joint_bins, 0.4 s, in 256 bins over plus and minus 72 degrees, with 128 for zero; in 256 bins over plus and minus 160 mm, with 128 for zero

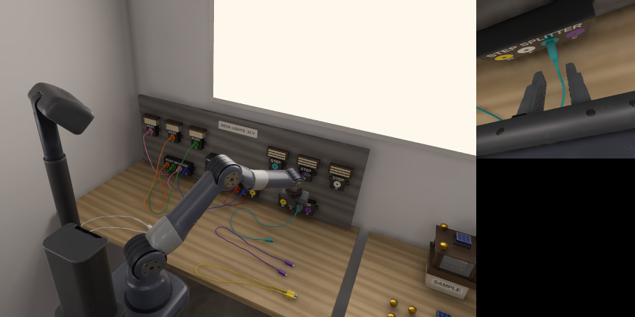R joints 30 57 50 17 49 -37, 689 -304 103, 48 -2 -88, -3 -100 1, 29. Torso joints 425. Base. Camera -566 -613 1037, 79 38 -49, 45 -89 4

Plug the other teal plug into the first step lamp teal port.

122 112 161 100 103 190 75 128 128 128 128
